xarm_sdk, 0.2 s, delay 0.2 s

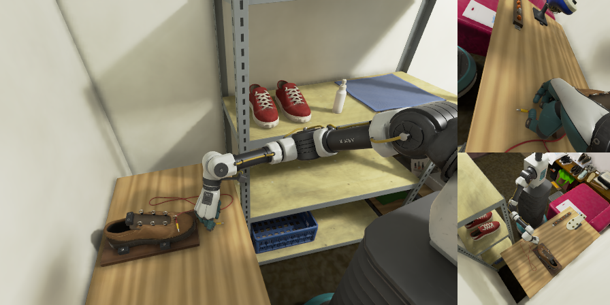R 402 -468 22, -6 -7 -100, 66 75 -9, 6, tips 18 32 106, 18 62 108, 6 44 74, -10 41 66, -22 39 59. Base. Camera 501 34 734, -26 -74 -62, -93 37 -6
arm.set_servo_cartesian([401.9, -468.0, 21.7, -174.8, -0.2, 138.6])
arm.set_gripper_position(50)
arm.move_thumb(18.0, 32.1, 105.9)
arm.move_index(18.2, 62.0, 108.1)
arm.move_middle(5.8, 43.5, 73.8)
arm.move_ring(-10.0, 40.5, 66.0)
arm.move_little(-21.6, 39.2, 59.3)
base.move(0.0, 0.0, 0.0)

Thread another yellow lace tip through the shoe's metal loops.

arm.set_servo_cartesian([401.1, -470.5, 21.5, -181.4, -0.3, 160.1])
arm.set_gripper_position(53)
arm.move_thumb(18.0, 32.0, 105.9)
arm.move_index(18.2, 61.8, 108.0)
arm.move_middle(5.8, 43.9, 73.4)
arm.move_ring(-10.0, 40.6, 66.1)
arm.move_little(-21.1, 39.2, 58.4)
base.move(0.1, 0.0, 0.0)
